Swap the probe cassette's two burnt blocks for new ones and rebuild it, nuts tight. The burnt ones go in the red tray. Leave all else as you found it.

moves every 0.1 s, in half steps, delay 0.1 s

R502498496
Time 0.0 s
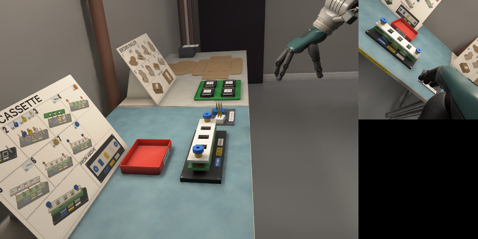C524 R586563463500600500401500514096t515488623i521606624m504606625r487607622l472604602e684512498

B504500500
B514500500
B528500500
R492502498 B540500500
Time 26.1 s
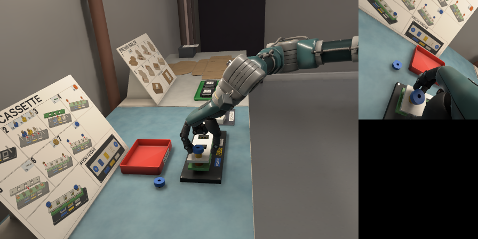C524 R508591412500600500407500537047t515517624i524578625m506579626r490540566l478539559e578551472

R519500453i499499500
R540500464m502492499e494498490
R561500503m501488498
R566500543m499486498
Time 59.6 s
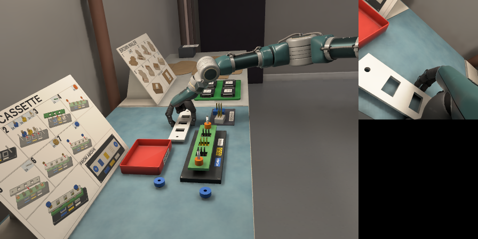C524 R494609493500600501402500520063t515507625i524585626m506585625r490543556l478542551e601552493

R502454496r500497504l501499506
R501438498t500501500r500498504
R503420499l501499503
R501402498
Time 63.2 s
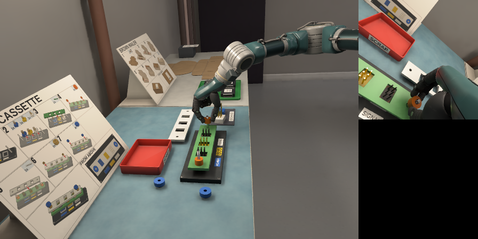C524 R515593467500600500402500520016t515530624i524560626m506561625r490540558l479540553e614545500

R496450513r499501499l500501499
R485474544
R475494574
R467510591r500502499e502496501
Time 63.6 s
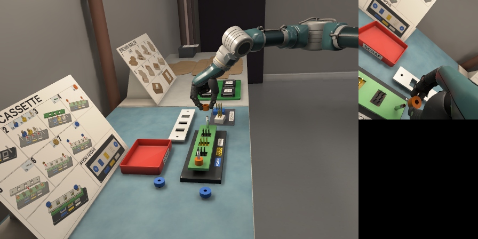C524 R514584471500600500402500520016t515530624i524560626m506561625r490541557l478541552e614542500

R464514596t501509498
R464514596t501510498i499495499m499495498
R467518595t501511497i499495498
R467524595
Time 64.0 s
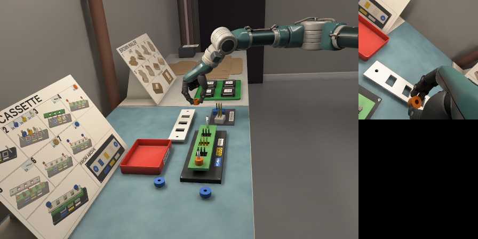C524 R506586491501600500402501520015t515530624i524560626m506561625r490543556l478542551e612542500

R470536588
R474552572m500494497
R482562551
R491558527
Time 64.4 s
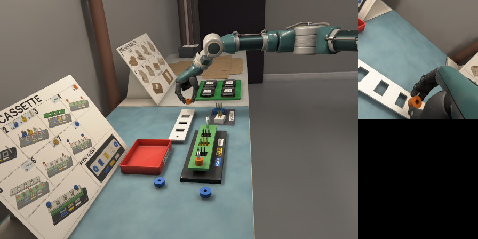C524 R500594510501600500402501520015t515530624i524560625m506561625r490543556l478542551e606545497

R498546508
R502532501t500509498m500496499
R502518496t500507498i499497499
hold
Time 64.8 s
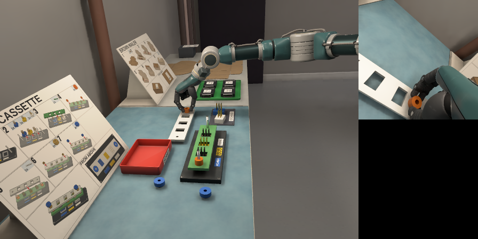C524 R499605514500600500402500520015t515530624i524560625m506561625r490543556l478542551e604550495

R502500496t501508498
Rt501510498i500496499
Rt501508498
Rt500505499i500498500m500498499
Rt500501500i499500500m500499500
R502498496t500499500i499501500m500501500
Rt500499500i500502500m500502500
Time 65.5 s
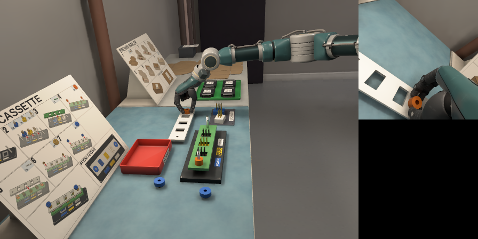C524 R498605514500600500402500521017t514529624i524560625m506561625r490543556l478542551e604550494

Rt500498500i500503500m500503500
Rt500497500i500503500m500503500
Rt500494500i500508500m500508500r500499502l500499502
Rt501496500r500500504l500499503
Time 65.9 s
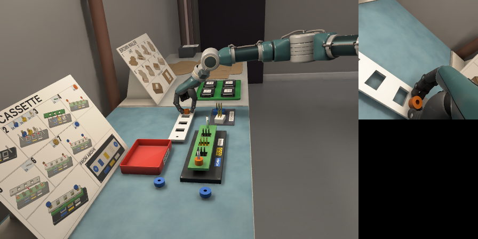C524 R498605514500600500402500521023t514526624i524564625m506565625r490543556l478542551e604550494

Ri500506500r500499503l501497504
R504496497r500498506l501499505
Ri500501500
Rr500499505l500500503
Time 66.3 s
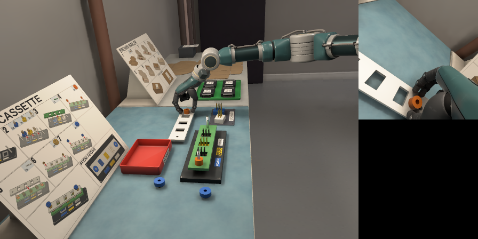C524 R499605514500600500402500521033t515523624i524571625m506571625r490541562l479539557e604550495

Rr500500502
Rr500500502l500500501
R502496496r500500501
R502488496
R502476496
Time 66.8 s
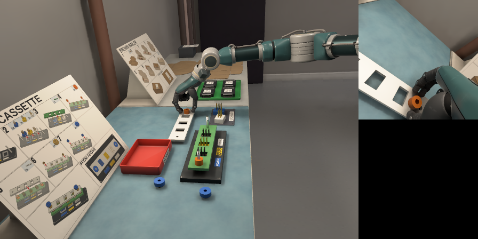C524 R499605514500600500402500521033t515522624i524571625m506571625r490540566l478539559e604550495

R504460497e499482502
R504446497e496474503
R503426499
R502408496
